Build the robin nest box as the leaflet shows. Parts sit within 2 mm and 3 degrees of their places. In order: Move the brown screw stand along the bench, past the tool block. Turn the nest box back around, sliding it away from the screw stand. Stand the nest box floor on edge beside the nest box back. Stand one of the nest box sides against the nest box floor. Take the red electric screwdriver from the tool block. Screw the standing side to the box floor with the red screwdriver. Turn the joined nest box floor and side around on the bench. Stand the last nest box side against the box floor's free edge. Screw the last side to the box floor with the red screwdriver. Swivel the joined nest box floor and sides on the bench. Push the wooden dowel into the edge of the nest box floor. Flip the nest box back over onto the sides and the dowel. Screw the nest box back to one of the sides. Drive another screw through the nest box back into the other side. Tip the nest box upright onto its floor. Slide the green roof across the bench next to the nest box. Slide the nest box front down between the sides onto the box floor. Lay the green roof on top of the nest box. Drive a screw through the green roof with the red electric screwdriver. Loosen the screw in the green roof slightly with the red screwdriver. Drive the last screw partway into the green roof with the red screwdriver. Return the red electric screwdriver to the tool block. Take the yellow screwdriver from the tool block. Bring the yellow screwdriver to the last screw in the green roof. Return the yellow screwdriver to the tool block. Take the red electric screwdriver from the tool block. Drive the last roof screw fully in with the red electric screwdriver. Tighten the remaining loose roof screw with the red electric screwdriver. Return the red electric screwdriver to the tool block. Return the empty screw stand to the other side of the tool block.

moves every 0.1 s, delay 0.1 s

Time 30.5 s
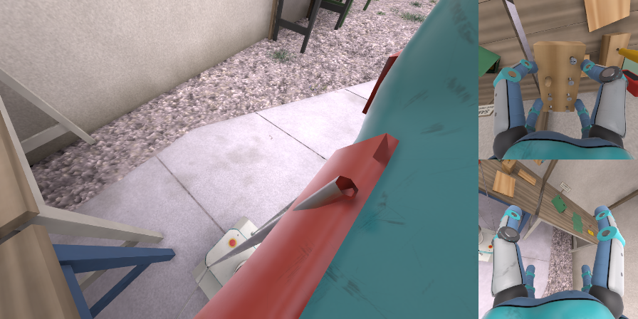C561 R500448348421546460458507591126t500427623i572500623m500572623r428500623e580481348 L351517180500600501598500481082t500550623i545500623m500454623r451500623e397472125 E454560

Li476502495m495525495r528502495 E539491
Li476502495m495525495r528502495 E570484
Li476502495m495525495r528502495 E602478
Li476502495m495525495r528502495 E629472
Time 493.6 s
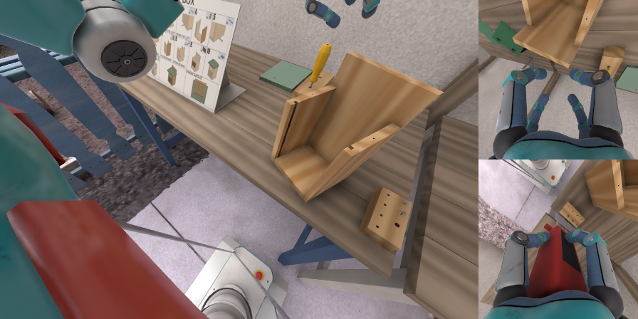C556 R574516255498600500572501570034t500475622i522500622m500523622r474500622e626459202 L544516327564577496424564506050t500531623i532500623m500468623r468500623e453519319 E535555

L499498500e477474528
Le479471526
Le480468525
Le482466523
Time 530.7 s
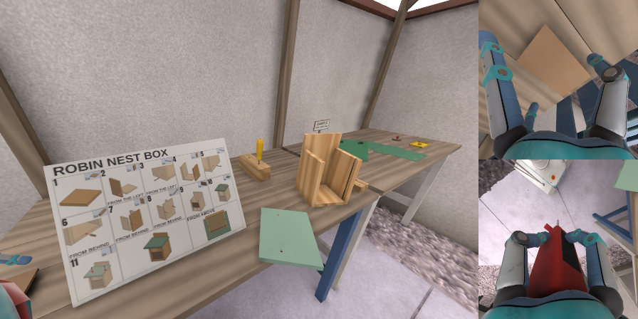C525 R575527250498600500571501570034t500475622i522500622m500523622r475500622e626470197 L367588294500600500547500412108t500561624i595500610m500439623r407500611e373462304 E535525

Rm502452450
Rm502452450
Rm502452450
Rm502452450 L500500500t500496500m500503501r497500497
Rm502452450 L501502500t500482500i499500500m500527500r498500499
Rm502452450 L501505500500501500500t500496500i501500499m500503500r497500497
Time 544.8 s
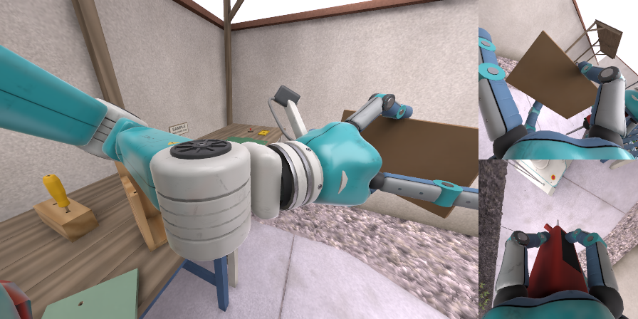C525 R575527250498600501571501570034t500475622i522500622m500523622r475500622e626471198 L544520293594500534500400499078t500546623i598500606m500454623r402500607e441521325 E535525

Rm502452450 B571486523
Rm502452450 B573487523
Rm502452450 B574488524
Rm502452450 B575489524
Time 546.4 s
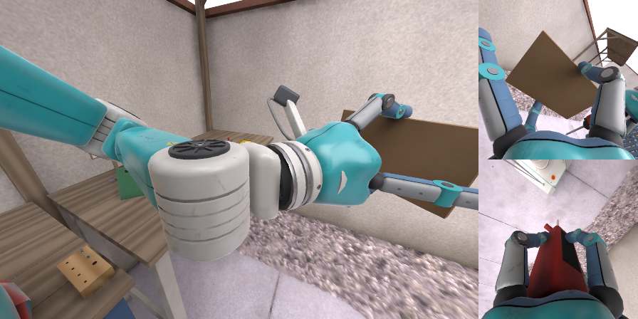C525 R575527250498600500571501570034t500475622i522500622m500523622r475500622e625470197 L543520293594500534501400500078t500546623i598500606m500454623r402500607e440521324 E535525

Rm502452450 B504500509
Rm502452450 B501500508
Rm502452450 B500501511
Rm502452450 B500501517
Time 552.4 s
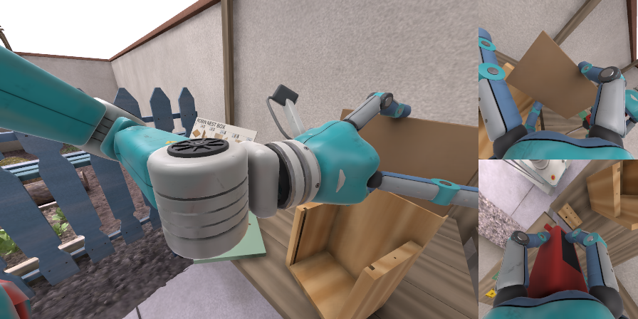C526 R574527252498600500570502572034t500475622i522500622m500523622r475500622e626470199 L542520295593501537501400500078t500546623i598500606m500454623r402500607e438520323 E534526

R501497491m502452450 L503496492 E425556
Rm502452450 E416562
Rm502452450 E431551
R499497501m502452450 L498499500
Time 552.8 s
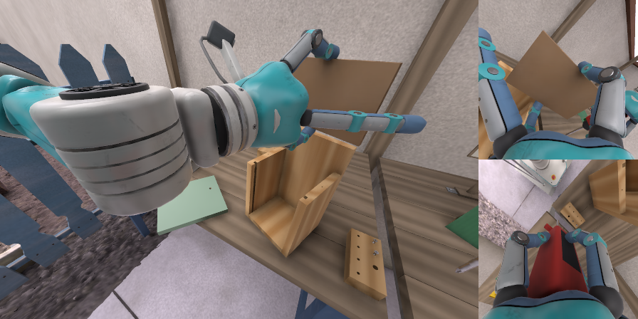C540 R563521274498600499546501589034t500475622i522500622m500523622r475500622e629465241 L520514305578500562500400500078t500546623i598500606m500454623r402500607e412515301 E516539

R499497500500499500500m502452450 L497498498
R498497500m502452450 L497498498501499500500
R498498501m502452450
Rm502452450 L499499500
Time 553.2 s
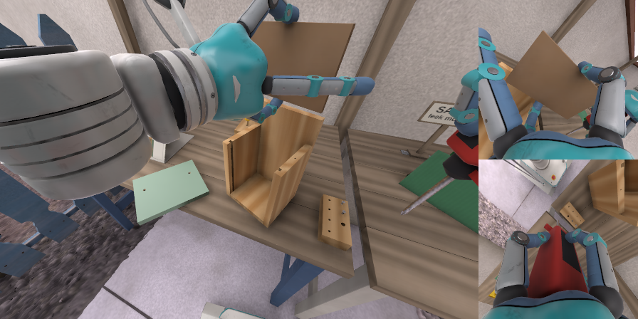C542 R560520279498600499539501592034t500475622i522500622m500523622r475500622e627464251 L514513307573500568500400499078t500546623i598500606m500454623r402500607e407514296 E512542

Rm502452450
Rm502452450
Rm502452450 L499500499
Rm502452450 L497504500
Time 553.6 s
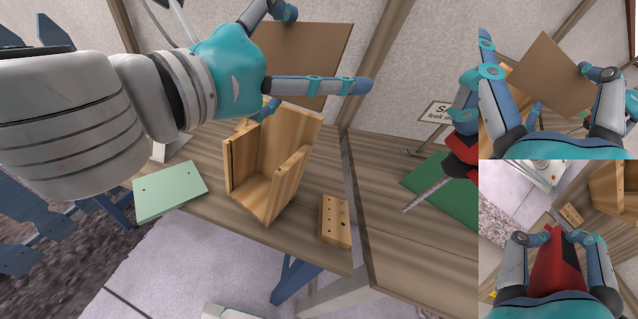C542 R560520279498600499539501592034t500475622i522500622m500523622r475500622e627464251 L514513307573500568500400499078t500546623i598500606m500454623r402500607e407514296 E512542

Rm502452450 L495510501499499500500
Rm502452450 L492517501499498500500
Rm502452450 L489524502500498500500
Rm502452450 L486530502500498501500
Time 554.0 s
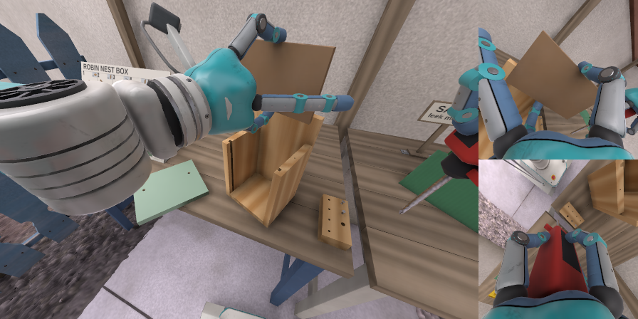C542 R560520279498600499539501592034t500475622i522500622m500523622r475500622e627464251 L511521308572500570500400500078t500546623i598500606m500454623r402500607e403517292 E512542

Rm502452450 L486531503500497501500
Rm502452450 L489528502
Rm502452450 L493523501500499500500
Rm502452450 L496517500500499500500
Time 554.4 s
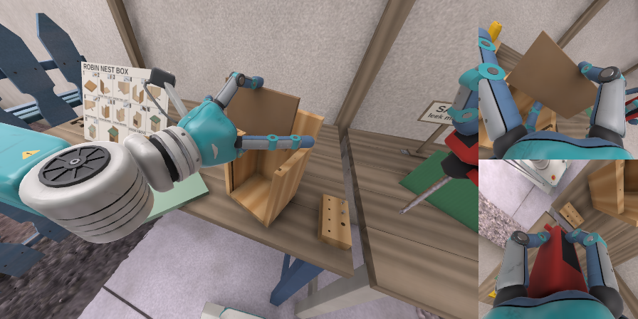C542 R560520279498600499539501592034t500475622i522500622m500523622r475500622e627464251 L506533310570501572501400500078t500546623i598500606m500454623r402500607e399521287 E512542

Rm502452450 L498512500e500503498
Rm502452450 L499507500
Rm502452450
Rm502452450 L500500499
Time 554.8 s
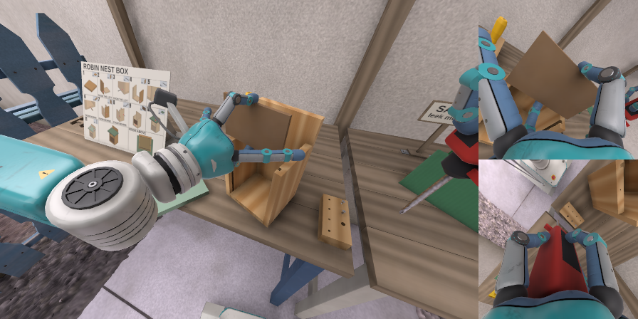C542 R560520279498600499539501592034t500475622i522500622m500523622r475500622e627464251 L506537310569501572501400500078t500546623i598500606m500454623r402500607e399522286 E512542

Rm502452450
Rm502452450
Rm502452450
Rm502452450
Rm502452450 L500500499
Rm502452450 L500501498
Rm502452450 L500503498
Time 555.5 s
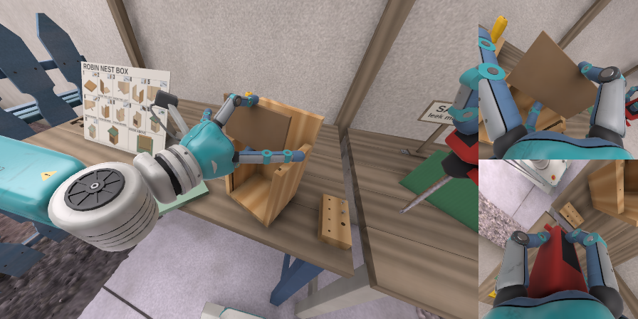C542 R560520279498600499539501592034t500475622i522500622m500523622r475500622e627464251 L506538310569501572501400500078t500546623i598500606m500454623r402500607e399522286 E512542

Rm502452450 L500503498
Rm502452450 L500503498500501499500
Rm502452450 L500503498
Rm502452450 L500503498
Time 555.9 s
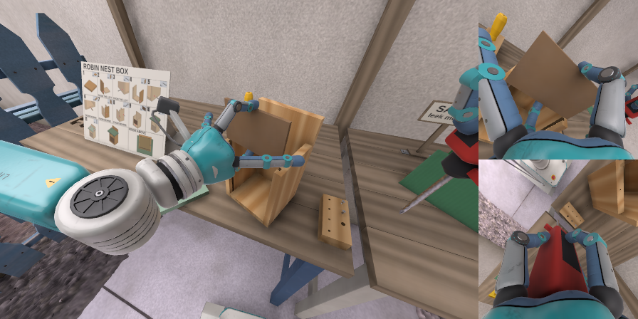C542 R560520279498600499539501592034t500475622i522500622m500523622r475500622e627464251 L506540310570501571500400501078t500546623i598500606m500454623r402500607e399523285 E512542

Rm502452450
Rm502452450 L500499499
Rm502452450
Rm502452450
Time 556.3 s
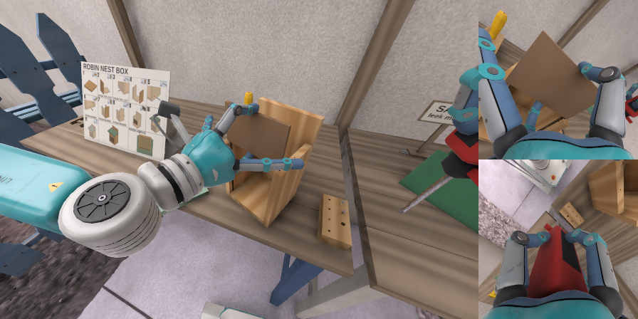C542 R560520279498600499539501592034t500475622i522500622m500523622r475500622e627464251 L506541309570501571500400501078t500546623i598500606m500454623r402500607e399523285 E512542

Rm502452450
Rm502452450
Rm502452450 L500499500
Rm502452450 L500500500
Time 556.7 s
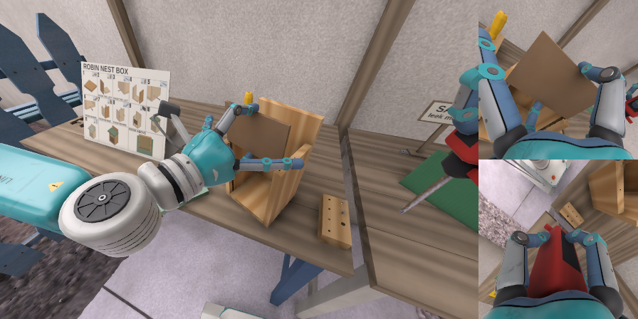C542 R560520279498600499539501592034t500475622i522500622m500523622r475500622e627464251 L506541309570501572500400501078t500546623i598500606m500454623r402500607e399523285 E512542

Rm502452450 L500501499
Rm502452450 L500501499
Rm502452450 L500501499
Rm502452450 L500501499
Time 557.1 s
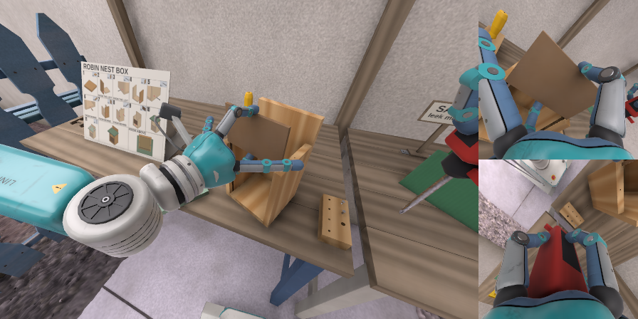C542 R560520279498600499539501592034t500475622i522500622m500523622r475500622e627464251 L506542310570501572500400501078t500546623i598500606m500454623r402500607e400524284 E512542

Rm502452450 L500501499
Rm502452450 L500501499
Rm502452450 L499502499
Rm502452450 L500499499 B500500500
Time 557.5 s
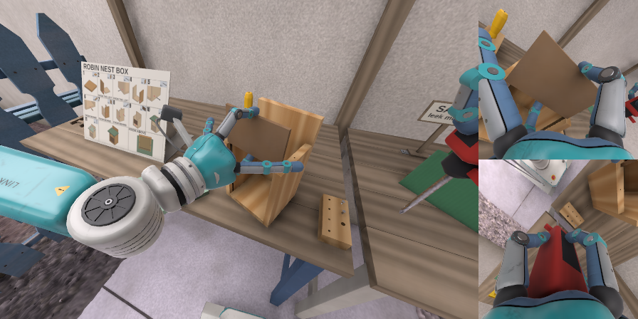C542 R560520279498600499539501592034t500475622i522500622m500523622r475500622e627464251 L506542310570500572500400500078t500547623i598500606m500455623r402500607e400524284 E512542

Rm502452450
Rm502452450
Rm502452450
Rm502452450 L499498499
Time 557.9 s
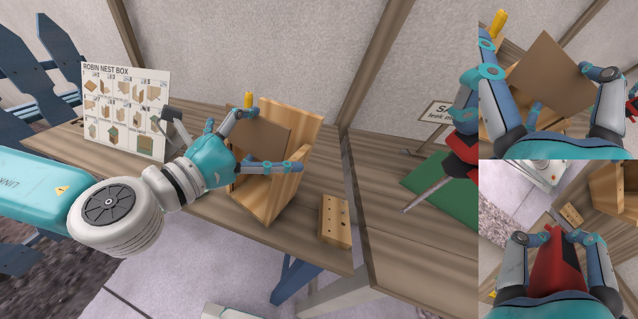C542 R560520279498600499539501592034t500475622i522500622m500523622r475500622e627464251 L506542310570501572501400500078t500547623i598500606m500455623r402500607e400524284 E512542

Rm502452450
Rm502452450
Rm502452450 L500499499500501500500
Rm502452450 L500498499
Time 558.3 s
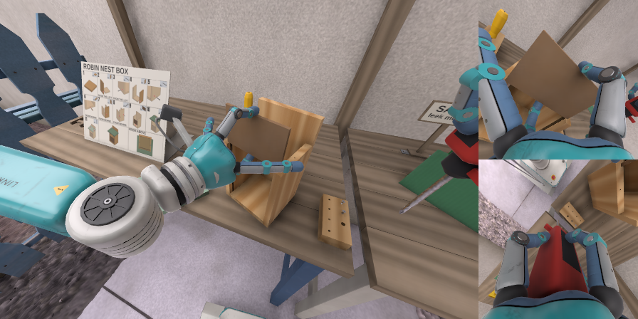C542 R560520279498600499539501592034t500475622i522500622m500523622r475500622e627464251 L506542310570501571501400500078t500547623i598500606m500455623r402500607e400524284 E512542

Rm502452450 L500498500
Rm502452450 L500499500499501499500
Rm502452450 L500500500
Rm502452450 L499501499
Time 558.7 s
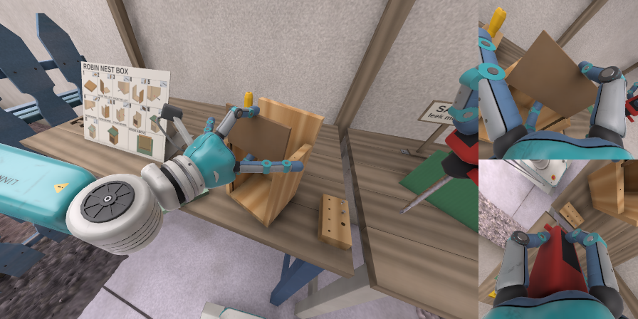C542 R560520279498600499539501592034t500475622i522500622m500523622r475500622e627464251 L507542310571501570500400501078t500547623i598500606m500455623r402500607e399523285 E512542

Rm502452450 L499502499
Rm502453450 L500498499
Rm502453450 L500498499
Rm502453450
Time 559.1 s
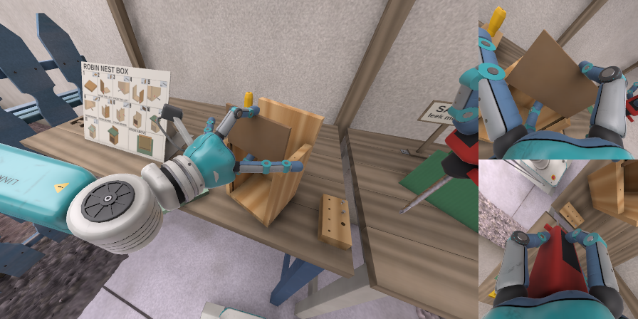C542 R560520279498600499539501592034t500475622i522500622m500523622r475500622e627464251 L507542310571501570500400501078t500547623i598500606m500455623r402500607e399523285 E512542

Rm502453450
Rm502453450
Rm502453450
Rm502453450
